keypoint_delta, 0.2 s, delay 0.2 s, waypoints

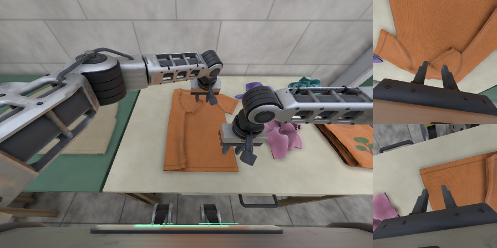R 151 386 188, 0 100 0, -100 0 1, 34. L 72 381 443, 0 94 34, -100 0 1, 34. Base. Head 0 52. Camera 1241, 0 79 62, 100 0 0

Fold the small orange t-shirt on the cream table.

R566493537501500500501500501 L479492463499508471499508471 B499500500 E499500
